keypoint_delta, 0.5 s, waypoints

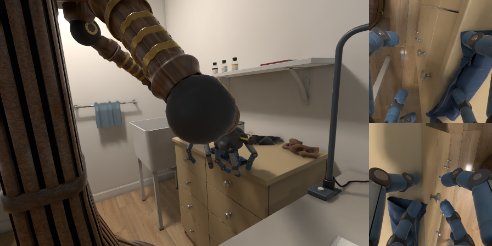R 197 334 718, 24 97 9, -94 21 28, 57, tips 0 -38 179, 38 0 178, 0 39 179, -38 0 179. L 100 338 868, 17 98 8, 6 -9 99, 140, tips 0 80 179, 79 0 179, 0 -79 179, -79 -1 179. Base. Camera 494, -1 18 98, 100 7 0

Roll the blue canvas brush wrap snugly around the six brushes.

R501503500501501499492501501t500500500i502500501m500501501r497503501 L505502499489502497507499505t500500499i500500500m500500500r499501500 B500500500
